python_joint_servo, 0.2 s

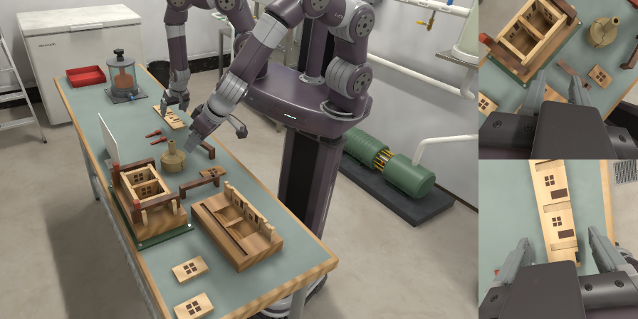R joints 58 28 51 103 44 -27 3, 175 -503 63, -11 -42 -90, -97 25 1, 86. L joints -19 13 39 91 57 29 -104, 449 -42 237, 16 -49 -86, -96 -29 -2, 36. Torso joints 827. Base. Camera 982 615 782, -60 -55 -58, -69 72 3
right.servo_j([1.006, 0.481, 0.896, 1.802, 0.768, -0.473, 0.050])
right.gripper.move(0.086)
left.servo_j([-0.330, 0.228, 0.683, 1.588, 0.999, 0.511, -1.813])
left.gripper.move(0.036)
torso.move(0.827)
base.move(0.000, 0.000, 0.000)

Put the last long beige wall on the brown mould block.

right.servo_j([1.035, 0.563, 0.917, 1.713, 0.718, -0.483, 0.064])
left.servo_j([-0.332, 0.238, 0.682, 1.592, 1.020, 0.502, -1.836])
torso.move(0.830)
